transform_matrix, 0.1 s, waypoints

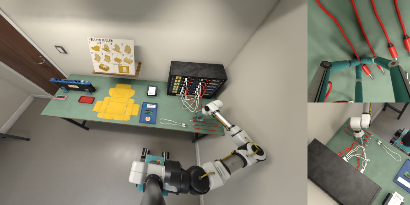R 559 -385 833, 0 18 -98, -55 82 14, 0, tips 0 -2 200, 9 6 199, -4 3 201. Base. Camera 76 0 1859, 50 9 -86, 16 -99 -1
matrix: -0.832 -0.554 0.004 0.559 -0.545 0.820 0.176 -0.385 -0.101 0.144 -0.984 0.833; gripper: 0.000; thumb: 0.000 -0.002 0.200; index: 0.009 0.006 0.199; middle: -0.004 0.003 0.201
base: 0.000 0.000 0.000

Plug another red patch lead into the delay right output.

matrix: -0.939 -0.343 0.011 0.557 -0.338 0.929 0.149 -0.399 -0.061 0.137 -0.989 0.882; gripper: 0.043; thumb: 0.000 0.024 0.187; index: -0.020 -0.012 0.184; middle: 0.031 -0.018 0.181
base: 0.000 0.000 0.001
